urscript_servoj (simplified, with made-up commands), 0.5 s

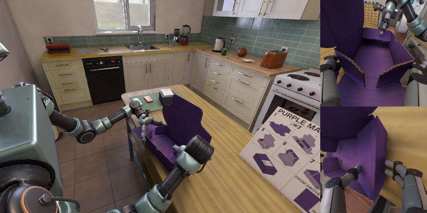R joints 27 -1 103 32 -114 104, 550 -119 903, 19 49 -85, 10 -87 -48, 52, tips 0 -35 146, 12 34 147, -12 34 147. L joints 25 11 77 85 -92 16, 565 90 896, 7 -96 -26, -99 -9 6, 126, tips 0 85 140, 12 -83 142, -12 -81 142. Torso joints 644. Base. Camera 193 -442 1473, 50 69 -52, 82 -58 3
right: servoj([0.4713, -0.0135, 1.8045, 0.5499, -1.9842, 1.8221])
right: rq_move(151)
right: set_thumb([0.000, -0.035, 0.146])
right: set_index([0.012, 0.034, 0.147])
right: set_middle([-0.012, 0.034, 0.147])
left: servoj([0.4441, 0.1854, 1.3357, 1.4755, -1.6002, 0.2719])
left: rq_move(0)
left: set_thumb([0.000, 0.085, 0.140])
left: set_index([0.012, -0.083, 0.142])
left: set_middle([-0.012, -0.081, 0.142])
set_torso([0.644])
set_base([0.000, 0.000, 0.0000])

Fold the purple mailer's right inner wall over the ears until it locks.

right: servoj([0.4648, -0.0165, 1.8041, 0.5270, -1.9806, 1.8094])
right: rq_move(156)
right: set_thumb([0.000, -0.032, 0.146])
left: servoj([0.4453, 0.1858, 1.3342, 1.4758, -1.6013, 0.2718])
left: set_thumb([0.000, 0.082, 0.142])
left: set_index([0.012, -0.080, 0.144])
left: set_middle([-0.012, -0.079, 0.143])
set_base([0.000, 0.000, -0.0001])
